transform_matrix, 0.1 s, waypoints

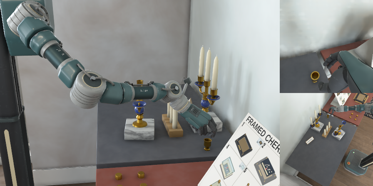R 704 -232 98, 30 32 -90, 73 -69 0, 46, tips 15 17 124, 24 77 126, 7 77 126, -9 40 65, -21 39 59. Base. Camera 341 -1331 671, 9 93 -34, 99 -10 -1
matrix: 0.616 0.728 0.300 0.704 0.655 -0.685 0.318 -0.232 0.437 0.001 -0.900 0.098; gripper: 0.046; thumb: 0.015 0.017 0.124; index: 0.024 0.077 0.126; middle: 0.007 0.077 0.126; ring: -0.009 0.040 0.065; little: -0.021 0.039 0.059
base: 0.000 0.000 0.000

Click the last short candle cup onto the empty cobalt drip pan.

matrix: 0.615 0.730 0.297 0.705 0.660 -0.683 0.312 -0.230 0.431 0.004 -0.902 0.094; thumb: 0.015 0.016 0.124; index: 0.024 0.077 0.125; ring: -0.010 0.040 0.065
base: 0.000 0.000 0.001
